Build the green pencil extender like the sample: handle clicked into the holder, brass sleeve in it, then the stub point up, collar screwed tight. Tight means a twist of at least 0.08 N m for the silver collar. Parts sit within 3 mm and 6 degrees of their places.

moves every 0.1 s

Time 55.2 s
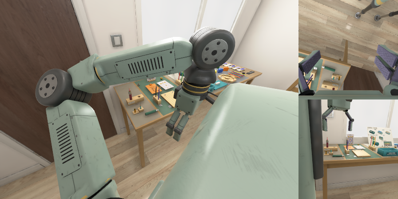C540 R528579306500600500433500426120e442545307

hold
B502502499
B507507495
B515513490
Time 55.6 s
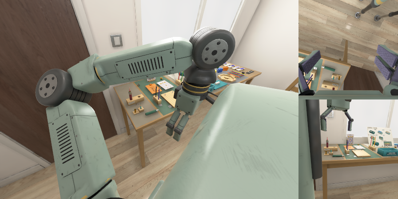C540 R528579306500600500433500426120e442545307

B523520484
B530525480
B536531476
B540534474
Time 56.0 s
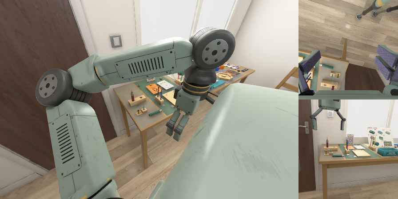C540 R528579306500600500433500426120e444545307

B543537471
B544538470
B545538470
B546538470
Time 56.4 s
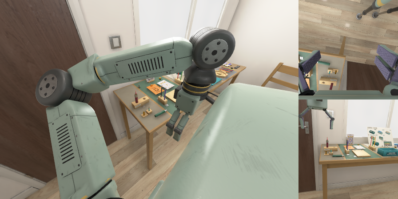C540 R528579306500600500433500426120e444545307

B544537471
B540534473
B536531475
B531527479
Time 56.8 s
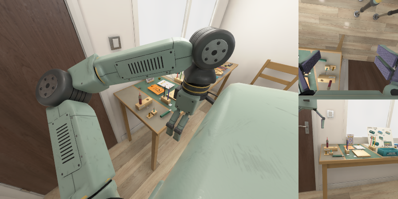C540 R528579306500600500433500426120e444545307

B524521484
B517515489
B509508494
hold
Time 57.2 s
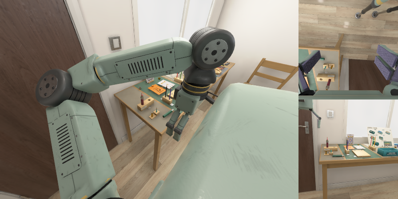C540 R528579306500600500433500426120e442545307

hold
R502507511499494501460 B500500500
R503514523499488502460
R504521534499482503460
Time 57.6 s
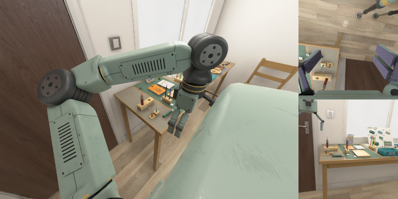C540 R529583312498600498443497418113e443546308

R506526541498477503460
R507528546499475503460
R506528546500475504460
R506529546500474505460
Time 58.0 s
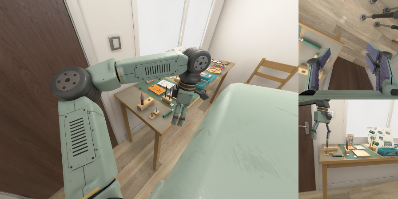C540 R532596332493600494477492403079e448546311

R507529546500474505460
R507529547500475505468
R506529547501475505500
R507529547502475505500
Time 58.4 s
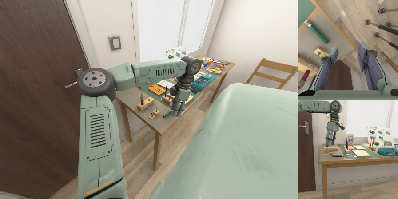C540 R534608351488599489515491402043e459549318

R507528546502475505500
R507529547502475506500
R507528546502476506500
R507529546502475506500
